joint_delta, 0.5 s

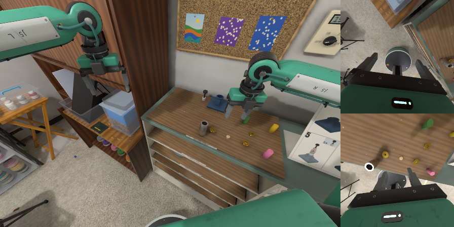R joints 113 75 -99 126 -80 96 -110, 440 -359 1032, 5 -2 -100, -31 -95 0, 56. L joints 117 31 -96 95 -67 96 -116, 570 120 1139, 0 0 -100, 0 -100 0, 110. Torso joints 584. Base. Camera 136 -18 1381, 72 -15 -68, -20 -98 0

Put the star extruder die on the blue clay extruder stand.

R435630479478385464496500 L500500500499500500499500 B500500500
